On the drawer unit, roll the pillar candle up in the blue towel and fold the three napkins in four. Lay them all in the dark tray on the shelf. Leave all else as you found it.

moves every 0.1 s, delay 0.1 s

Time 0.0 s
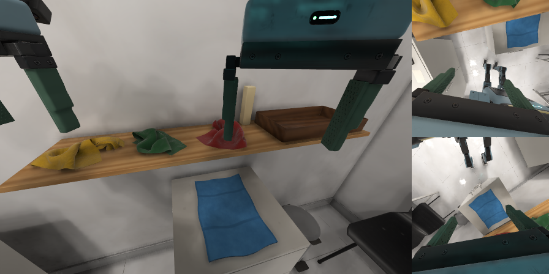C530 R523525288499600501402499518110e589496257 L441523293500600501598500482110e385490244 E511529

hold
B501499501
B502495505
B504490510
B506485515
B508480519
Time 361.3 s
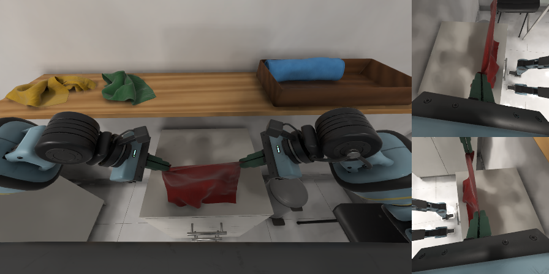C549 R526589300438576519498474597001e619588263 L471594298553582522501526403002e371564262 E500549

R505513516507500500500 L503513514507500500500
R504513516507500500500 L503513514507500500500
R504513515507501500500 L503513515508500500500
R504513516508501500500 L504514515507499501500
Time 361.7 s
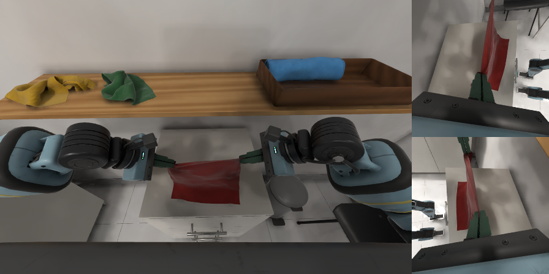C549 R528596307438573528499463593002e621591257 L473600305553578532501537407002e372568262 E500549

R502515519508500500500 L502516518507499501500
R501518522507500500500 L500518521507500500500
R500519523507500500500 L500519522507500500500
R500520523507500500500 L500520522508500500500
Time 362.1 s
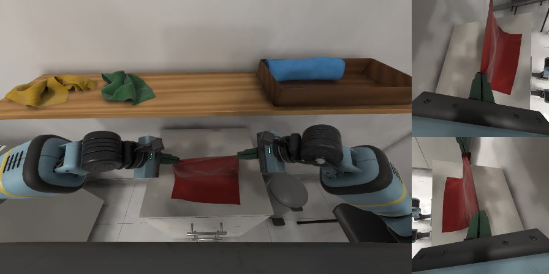C549 R528603316438570536498453588002e620594255 L474608313553575540501546411002e374573262 E500549

R500520523507500500500 L500520522508500500500
R500519523507500500500 L499519522507499500500
R499518523507501501500 L499519522506499500500
R500518522506501501500 L500518522505500500500
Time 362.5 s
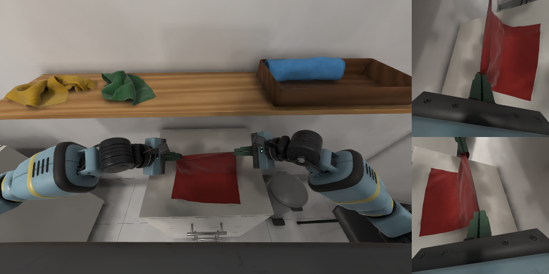C549 R528612326438566543499445583002e617598254 L473616323553571547501555417002e376578261 E500549

R500518521505500500500 L500517521505500500500
R500517521504500500500 L499516521505499500500
R500516522505500500500 L499517521505499500500
R500516520505500500500 L500516519505500500500
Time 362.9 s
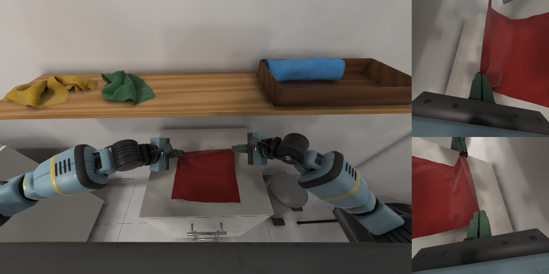C549 R528618334437563546499440580002e615600254 L473622331553568552501560420002e378581262 E500549

R500510512 L500509512
R500503504
hold
hold
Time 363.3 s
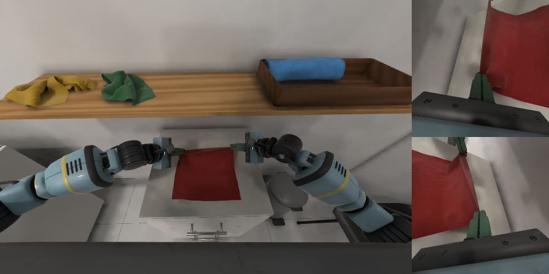C549 R528622339437561548499437578002e612601255 L473626335553566554501563422002e380583263 E500549

hold
hold
R501497488 L500499490499500500500
R501494475499501500500 L501498481498500500500
R502493470498501500500 L501497477498500501500e493497494
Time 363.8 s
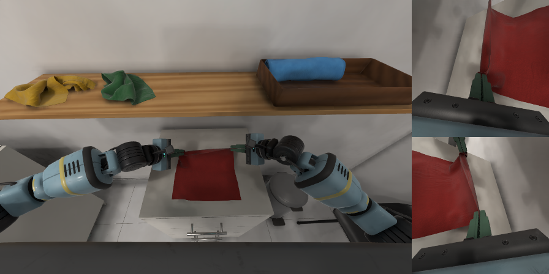C549 R528621333438562548499438578002e614601252 L474625331553567553501562421002e379583261 E500549

R502494470497500500500 L501497477498500501500
R502499472 L501502478498500500500
R502505473 L501506480
R502508472499500500500 L501507480499500500500
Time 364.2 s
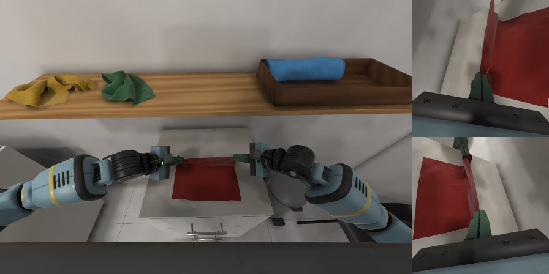C549 R529620323438563547499440580001e618601247 L474625322553568551501560420002e377583259 E500549

R502509473 L501507480
R502511478499500500500 L501509483499500501500
R501512483 L501510487
R501513485499500500500 L501510488499500500500
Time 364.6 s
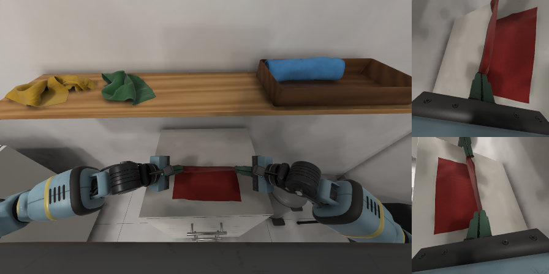C549 R530624312438563546499441581001e622601239 L475629315552569550501559419002e376585255 E500549

R501514485 L500510488
R501513484499500500500 L500510488499500500500
R501513485 L500510488
R501513487 L500509489
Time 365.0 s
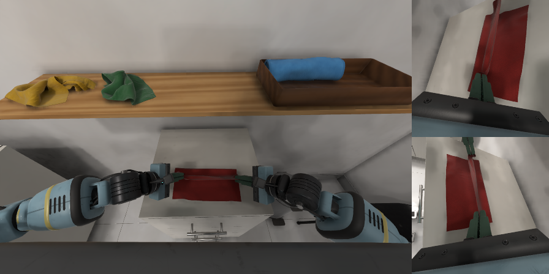C549 R530630305438564545499442582001e623601233 L475633309553569549501558418002e376588252 E500549

R501514488 L500509490
R501513488 L500509491
R501513488 L500510491
R501513488 L500510491
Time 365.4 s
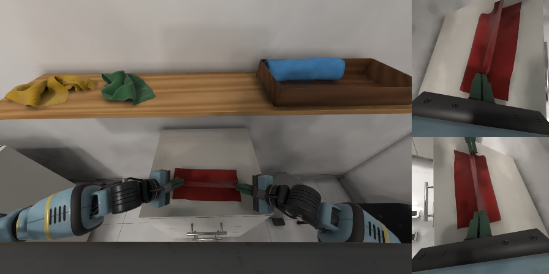C549 R530636300438564545499442582002e624602228 L476637305553569549501558418002e376590249 E500549

R501512489 L500509491
R501507493 L500505495
hold
hold
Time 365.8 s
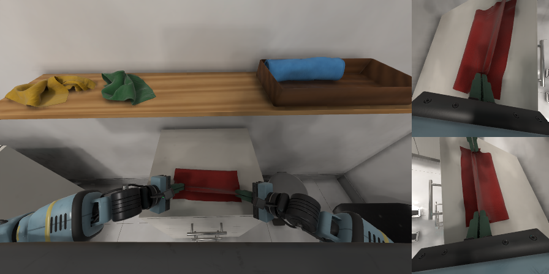C549 R530640296438564545499442582002e624602223 L476640302553569549501558418002e376592247 E500549

hold
R501499498501500500518 L499498498501499500518
R502497496501500500524 L498497495501499500524
R507495491501500500500 L494496491501500500500
R512494487501500500513 L490495487501500500530
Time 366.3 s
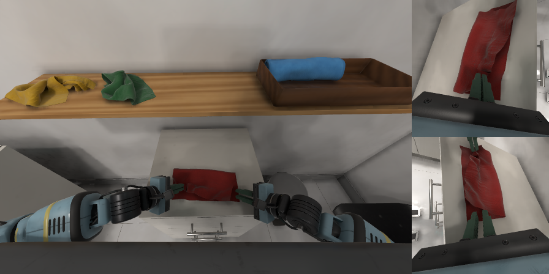C549 R531639295438564545499442581019e625601222 L475639301552569550501558419002e375592246 E500549

R515495485 L487494484
R515494487499500500505 L488493485499499500517
R513492492497500500500 L492490491495495500500
R511489498495500500504 L495487496490491500503
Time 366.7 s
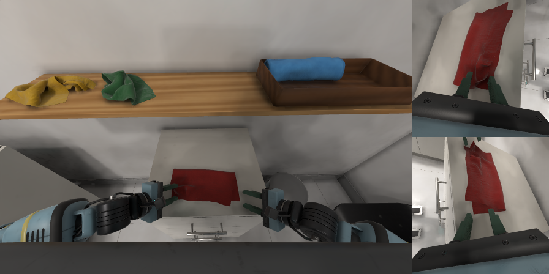C549 R538636289438564545499442581037e633592218 L470636295552569550502558418036e370587240 E500549

R510488501494500500500 L497485498487489500500
R510487501493500500505 L498485498487489500504
R510487501493500500500 L498485498488488500500e505497515
R509487500494499500505 L497485498488488500503
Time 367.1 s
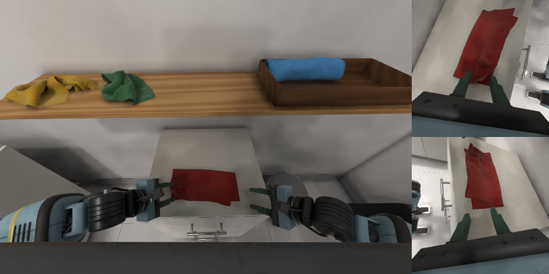C549 R542632289438568540499448586046e636586221 L469631293545577546515544412043e371587243 E500549

R509488500494499500500 L497485497487489500500
R510487501493500500504 L497485497487489500504
R510487501493500500500 L497484497488488500500
R508488500494500500500 L498486498489489500500
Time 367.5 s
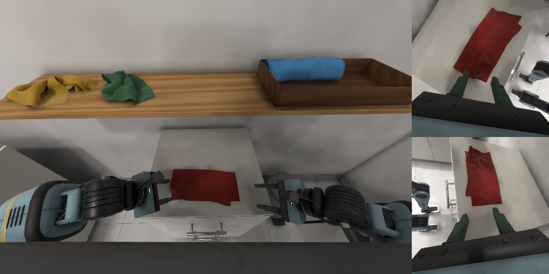C549 R546626290438571533499457590055e640578225 L467624292538584538531527409050e373585250 E500549

R505493500 L499491499492493500500
hold
hold
hold
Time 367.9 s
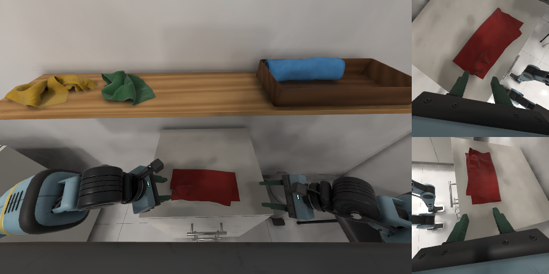C549 R548623290438573529499462592055e642574226 L467620292534588532541517410050e375585254 E500549

R489506499495500497489 L501508499496505503490
R478512499491501494478 L502515499492509505480
R473515499490501493500 L502518500490511505500
R474515498490501492483 L501518499490511505487
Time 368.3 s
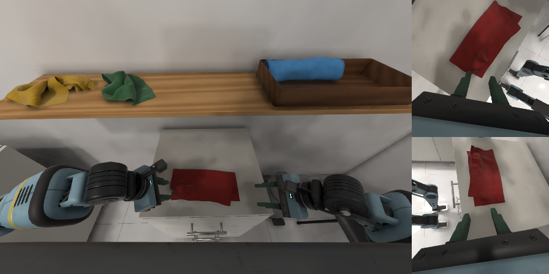C549 R543625290441577525498468595039e637584230 L467623292532591525534513407033e376585256 E500549

R474515498490502492500 L501517499490511506500
R474514498490502492489 L502517498490511506490
R474514498490501492500 L502516499490511506500
R474514498490501493489 L501517499490511506490
